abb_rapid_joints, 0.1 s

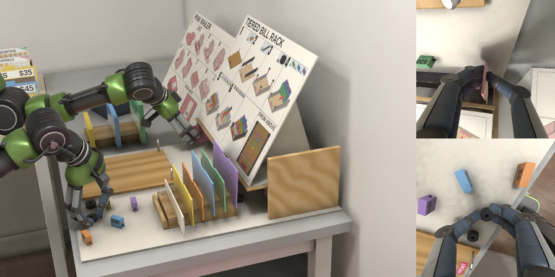R joints -2 -15 132 17 -80 156, 405 -176 23, 0 0 -100, -88 -48 0, 15, tips 0 -16 145, 12 15 146, -12 17 146. L joints -17 23 84 -41 -81 -72, 714 106 40, 55 -15 -82, 17 98 -6, 0, tips 0 7 144, 12 -7 145, -12 -6 145. Torso joints 556. Base. Camera 352 -1324 691, 25 88 -41, 95 -29 -5
T_ROB_R: MoveAbsJ [-2.4,-15.2,132.0,16.7,-80.0,156.4], vmax, fine, tool0;
T_ROB_R: g_MoveTo 14.9;
T_ROB_R: Set_thumb [0.0,-16.1,145.1];
T_ROB_R: Set_index [11.5,14.6,146.1];
T_ROB_R: Set_middle [-11.5,17.2,146.1];
T_ROB_L: MoveAbsJ [-17.0,23.0,83.7,-41.4,-81.4,-71.9], vmax, fine, tool0;
T_ROB_L: g_MoveTo 0.0;
T_ROB_L: Set_thumb [0.0,7.1,144.3];
T_ROB_L: Set_index [11.5,-7.4,145.5];
T_ROB_L: Set_middle [-11.5,-5.5,145.4];
Set_torso [556.0];
Set_base [0.0,0.0,0.0];

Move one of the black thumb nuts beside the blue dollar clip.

T_ROB_R: g_MoveTo 0.2;
T_ROB_R: Set_thumb [0.0,-8.0,142.0];
T_ROB_R: Set_index [11.5,7.8,143.9];
T_ROB_R: Set_middle [-11.5,8.3,142.8];
T_ROB_L: MoveAbsJ [-17.0,22.8,83.6,-41.4,-81.0,-71.6], vmax, fine, tool0;
T_ROB_L: g_MoveTo 0.5;
T_ROB_L: Set_thumb [0.0,-15.1,132.1];
T_ROB_L: Set_index [11.5,15.2,132.6];
T_ROB_L: Set_middle [-11.5,20.2,128.7];
Set_base [0.1,-0.1,0.0];
